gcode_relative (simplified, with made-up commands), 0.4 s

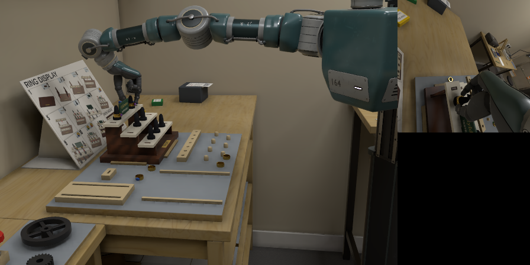R 498 -556 157, -5 15 -99, -96 -27 0, 11, tips 15 28 125, 15 64 126, 6 44 67, -10 41 60, -22 41 54. Base. Camera 782 802 478, -34 -89 -30, -93 37 -4

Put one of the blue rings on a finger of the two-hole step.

G91 G1 X0.4 Y-0.2 Z-0.2 A0.0 B0.0 C0.0 S17.2
M100 (thumb) -0.1 -2.7 0.0
M100 (index) 0.1 3.2 0.0
M100 (middle) 0.1 1.0 3.8
M100 (ring) 0.1 -1.2 4.3
M100 (little) -0.4 0.5 1.8
